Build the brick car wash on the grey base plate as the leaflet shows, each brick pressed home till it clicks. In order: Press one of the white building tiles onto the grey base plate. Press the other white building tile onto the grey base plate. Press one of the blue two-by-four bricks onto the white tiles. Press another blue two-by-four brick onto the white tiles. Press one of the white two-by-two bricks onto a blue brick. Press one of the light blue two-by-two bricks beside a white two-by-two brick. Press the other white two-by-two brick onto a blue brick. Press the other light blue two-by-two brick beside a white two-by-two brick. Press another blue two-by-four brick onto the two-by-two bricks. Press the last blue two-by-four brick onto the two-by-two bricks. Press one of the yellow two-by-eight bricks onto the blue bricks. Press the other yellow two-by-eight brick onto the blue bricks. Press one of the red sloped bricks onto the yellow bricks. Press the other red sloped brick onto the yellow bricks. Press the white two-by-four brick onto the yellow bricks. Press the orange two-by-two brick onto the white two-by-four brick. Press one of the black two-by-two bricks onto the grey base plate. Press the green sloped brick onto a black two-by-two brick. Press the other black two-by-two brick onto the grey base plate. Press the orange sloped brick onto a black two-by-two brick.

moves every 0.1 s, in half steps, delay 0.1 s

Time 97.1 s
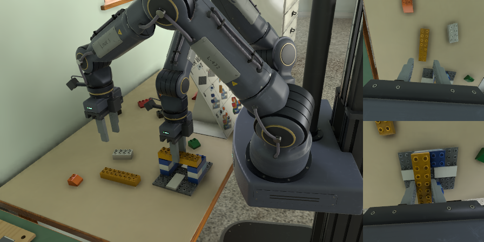C530 R491645444500600500546500589031e518527488 L443625446500600500541500591042e498527404

R498502498
R501508496
R502516498
R502522500
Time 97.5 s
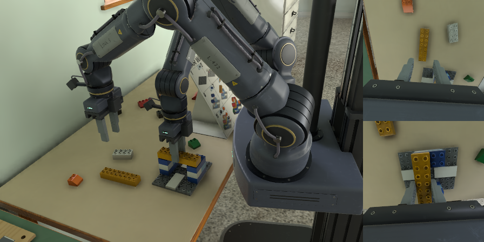C530 R490645444500600500546500589031e517528488 L443624446500600500541500591042e498527404

R502526500
L502498500
hold
R502512500
